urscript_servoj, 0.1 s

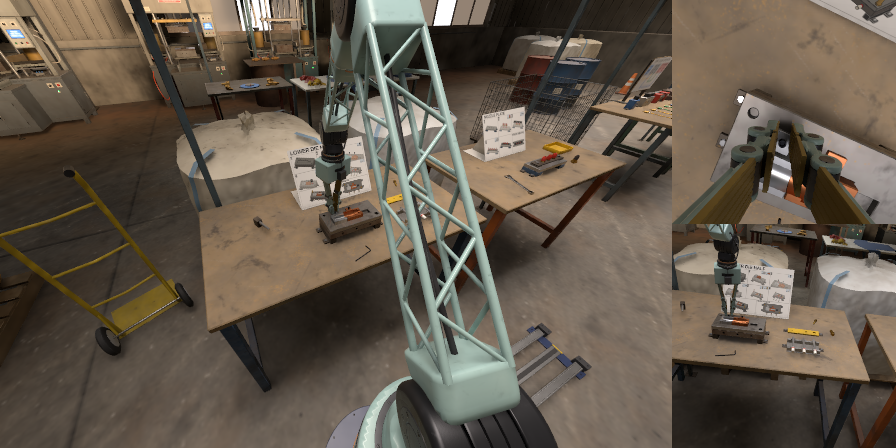R joints 13 45 97 0 38 -29, 828 -179 115, 0 0 -100, 29 -96 0, 15. Torso joints 189. Base. Camera 55 174 775, 67 -32 -67, -43 -90 0
servoj([0.2207, 0.7856, 1.6865, 0.0007, 0.6698, -0.5112])
rq_move(234)
set_torso([0.189])
set_base([0.000, 0.000, 0.0000])

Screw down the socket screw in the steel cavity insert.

servoj([0.2181, 0.7841, 1.6911, 0.0024, 0.6663, -0.7527])
rq_move(255)
